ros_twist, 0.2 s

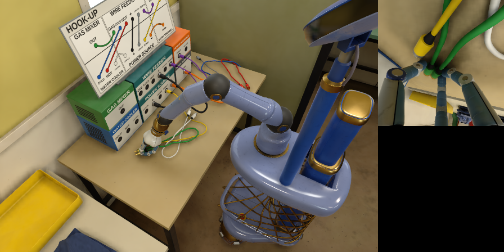R 588 300 818, 35 38 -86, -74 68 0, 23, tips 0 -40 150, 6 6 148, -8 6 147. Base. Camera -36 810 1911, 36 -53 -76, -85 -52 -4

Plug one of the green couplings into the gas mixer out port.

twist: {linear: {x: 0.000, y: 0.000, z: 0.000}, angular: {x: 0.00, y: 0.00, z: 0.00}}
gripper: {position: 0.007}
thumb: {thumb_x: 0.000, thumb_y: 0.000, thumb_z: 0.000}
index: {index_x: 0.007, index_y: -0.022, index_z: -0.011}
middle: {middle_x: 0.017, middle_y: -0.029, middle_z: -0.019}
cmd_vel: {linear: {x: 0.000, y: 0.000}, angular: {z: 0.00}}
